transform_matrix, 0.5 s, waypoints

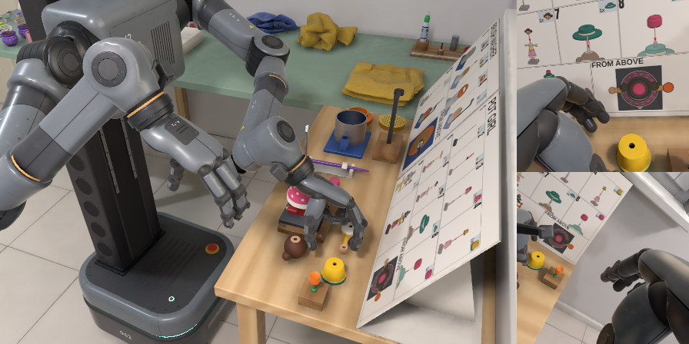R 507 -351 238, 0 0 -100, 100 0 0, 96, tips 17 -13 122, 29 106 123, 6 107 125, -18 107 121. L 661 -187 56, 21 -36 -91, -87 -50 0, 59, tips 17 -9 124, 27 -84 125, 6 -84 125, -13 -40 67. Base. Camera 836 -779 680, -39 70 -60, 88 46 -3
right matrix: 0.000 1.000 0.000 0.507 1.000 0.000 -0.001 -0.351 -0.001 0.000 -1.000 0.238; gripper: 0.096; thumb: 0.017 -0.013 0.122; index: 0.029 0.106 0.123; middle: 0.006 0.107 0.125; ring: -0.018 0.107 0.121
left matrix: 0.450 -0.868 0.210 0.661 -0.788 -0.497 -0.364 -0.187 0.420 -0.002 -0.907 0.056; gripper: 0.059; thumb: 0.017 -0.009 0.124; index: 0.027 -0.084 0.125; middle: 0.006 -0.084 0.125; ring: -0.013 -0.040 0.067
base: 0.000 0.000 0.000

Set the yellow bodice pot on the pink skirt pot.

right matrix: 0.000 1.000 0.000 0.507 1.000 0.000 0.000 -0.351 0.000 0.000 -1.000 0.238
left matrix: 0.449 -0.868 0.211 0.674 -0.788 -0.496 -0.363 -0.210 0.420 -0.003 -0.907 0.034; gripper: 0.049; thumb: 0.017 -0.014 0.124; index: 0.027 -0.079 0.125; middle: 0.006 -0.079 0.125
